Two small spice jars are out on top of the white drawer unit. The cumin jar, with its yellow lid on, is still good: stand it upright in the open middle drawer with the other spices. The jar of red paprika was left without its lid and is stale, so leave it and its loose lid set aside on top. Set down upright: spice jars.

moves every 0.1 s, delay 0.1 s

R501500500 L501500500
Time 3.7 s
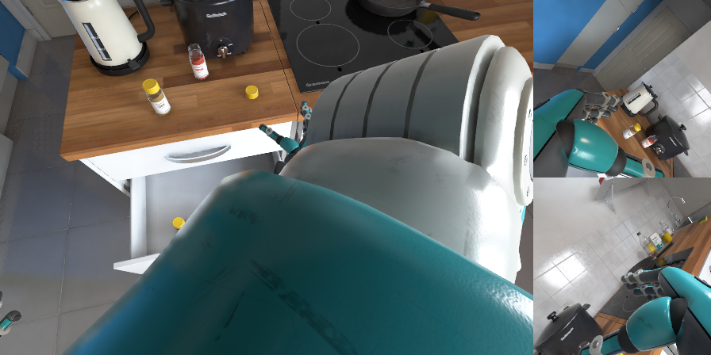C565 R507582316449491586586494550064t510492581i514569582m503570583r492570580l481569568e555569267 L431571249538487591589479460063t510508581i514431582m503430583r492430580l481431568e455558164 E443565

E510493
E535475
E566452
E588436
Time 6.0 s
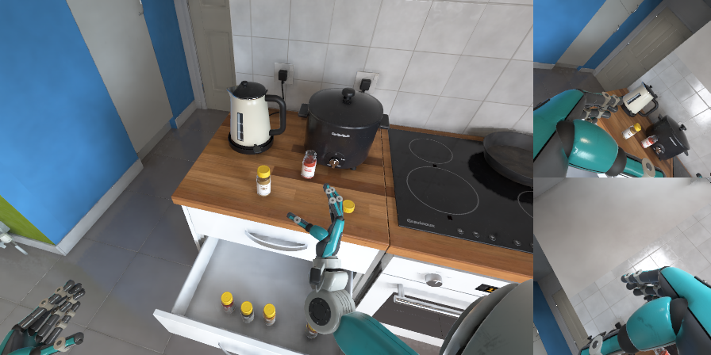C545 R512584323431478569570454555064t510492581i514570582m503570583r492570580l481569568e551586249 L446577274576487563560479423063t510508581i514431582m503430583r492430580l481431568e428564188 E470545

R462532553484483470500e473505538
R476539554476491470500e473501538
R489540552471499472500e473496537
R502538548469507476500
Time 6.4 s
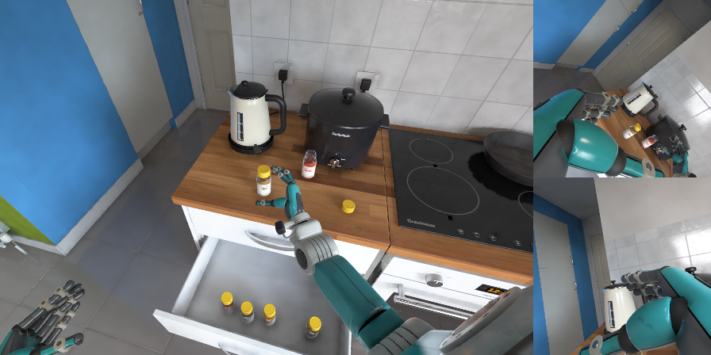C545 R500600345422529555538453580064t510492581i514570582m503570583r492570580l481569568e539586265 L446577274576487563560479423063t510508581i514431582m503430583r492430580l481431568e428564187 E470545

R510533540470513479500
R515527530473515482500e478488528
R516519521477515486500e483487525
R517511514483515489500e486488520
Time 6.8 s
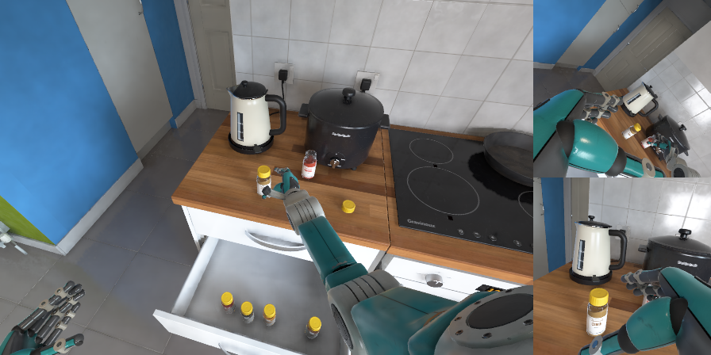C545 R507614360448571548548478585064t510492581i514570582m503570583r492570580l481569568e531581277 L446577274576487563560479423063t510508581i514431582m503430583r492430580l481431568e429564187 E470545

R512506508488512492500e489490514
R508503503493508495500
R504501500497503498500
R502499499
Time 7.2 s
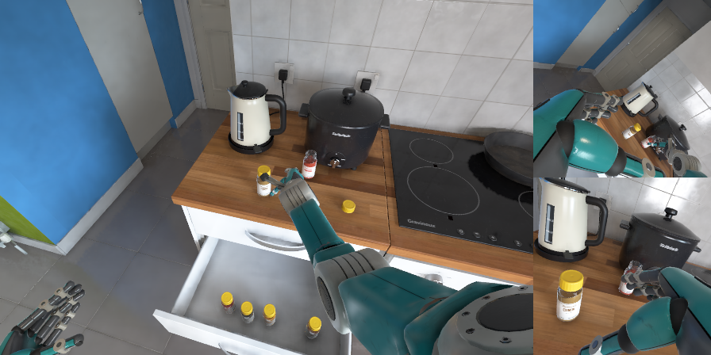C545 R510616362457578546555483582064t510492581i514570582m503570583r492570580l481569568e528579281 L446577274576487563560479423063t510508581i514431582m503430583r492430580l481431568e429564187 E470545

hold
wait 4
R502498497
hold
hold
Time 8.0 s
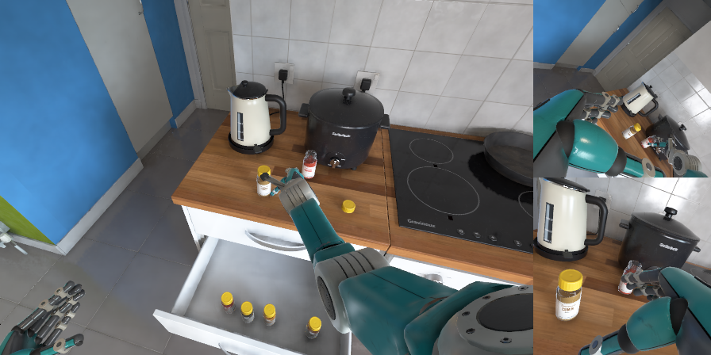C545 R510616362457578545555483582064t510492581i514570582m503570583r492570580l481569568e528579280 L446577274576487563560479423063t510508581i514431582m503430583r492430580l481431568e429564187 E470545

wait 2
L501500499
L501502499
R501498499e500504501 L501504499e498504502
Re501508500 L502505499e497505502
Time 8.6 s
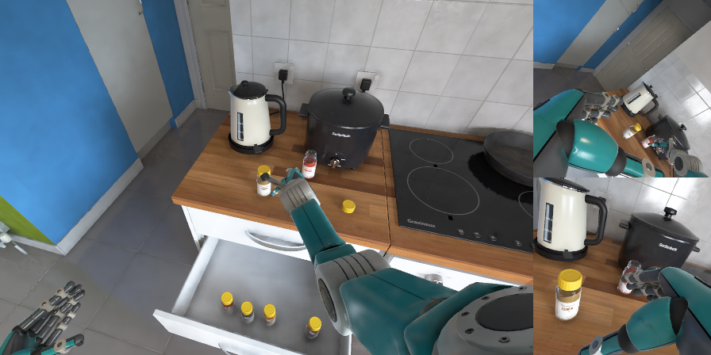C545 R510615362456578546555483582064t510492581i514570582m503570583r492570580l481569568e528579280 L446578274576487563560479423063t510508581i514431582m503430583r492430580l481431568e429564187 E470545

Re501509500 L502506499e498507502
Re501509500 L501507499e499508501
Re502510500 L501509498e498509501
Re502512500 L501510498e498510502
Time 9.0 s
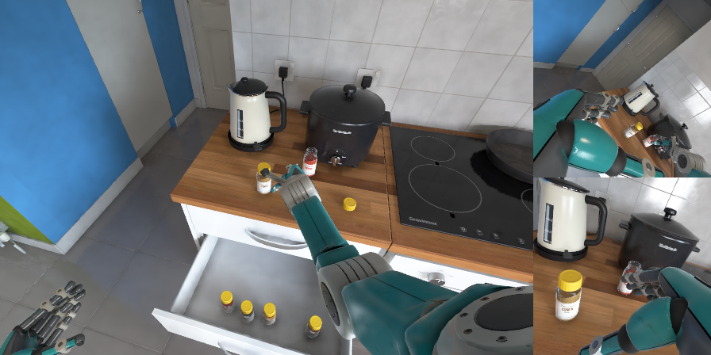C545 R510611361457578545554483582064t510492581i514570582m503570583r492570580l481569568e529580279 L446577273576487563560479423063t510508581i514431582m503430583r492430580l481431568e428564187 E470545

Re502513501 L501512499e498512502
Re502514501 L501513499e498513502
Re502514501 L501514499e498514502
R501499499e501515502 L501515499e499516502
